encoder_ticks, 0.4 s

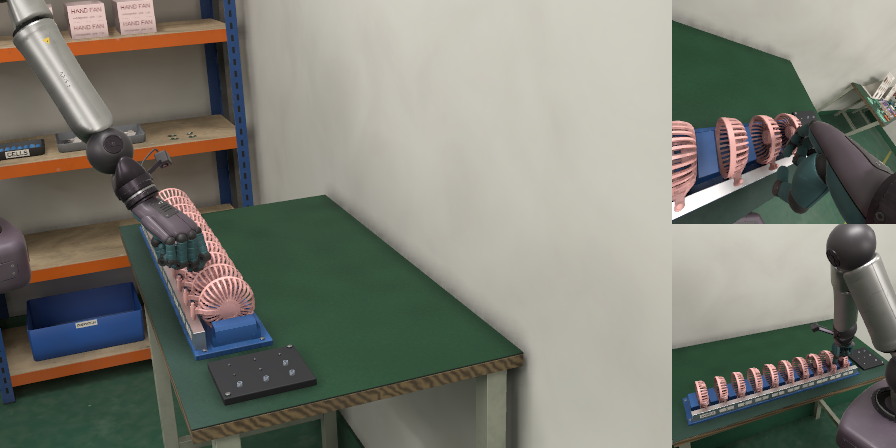R joints -31 34 -54 137 -6 -2 60, 364 -168 880, 0 4 -100, 41 -91 -3, 5, tips 17 32 106, 18 62 108, 6 44 74, -9 40 66, -21 39 59. Torso joints 676. Base. Camera -249 -1376 1408, 58 74 -32, 77 -63 -5
1692,2438,1429,3607,1974,2028,2734,5,17,32,106,18,62,108,6,44,74,-9,40,66,-21,39,59,676,0,0,2048

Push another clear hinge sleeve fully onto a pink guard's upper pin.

2118,2452,1593,3512,1780,1927,2686,6,17,32,106,18,62,108,6,44,74,-9,40,66,-21,39,59,676,0,0,2048
